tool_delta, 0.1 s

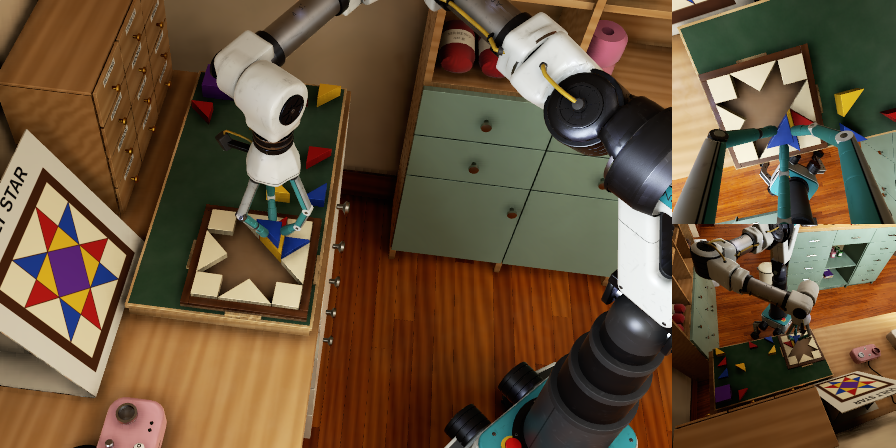R -36 1057 814, 1 100 0, 78 0 63, 22, tips 0 -18 199, 15 9 199, -15 9 199. Base. Camera 1165, 5 79 61, 100 -6 0

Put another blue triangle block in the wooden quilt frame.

R452452506500500500485t500506498i492495497m509495497 B500500500
